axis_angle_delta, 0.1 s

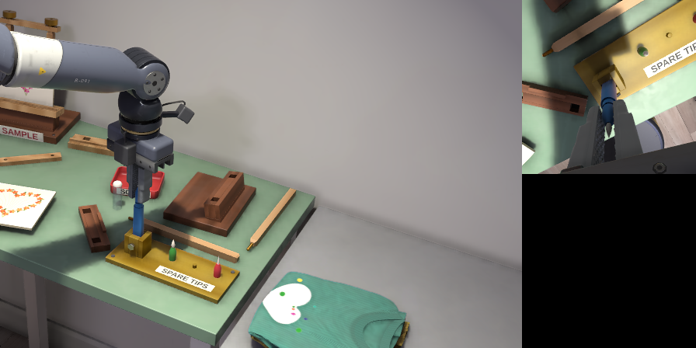R 610 -247 137, 0 0 -100, -19 -98 0, 12. Camera -284 -845 850, 79 33 -52, 44 -89 11

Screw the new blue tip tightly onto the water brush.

position: 0.0 0.0 -0.2; rotation: 0.09 0.60 -0.80 0.2; gripper: 0.0
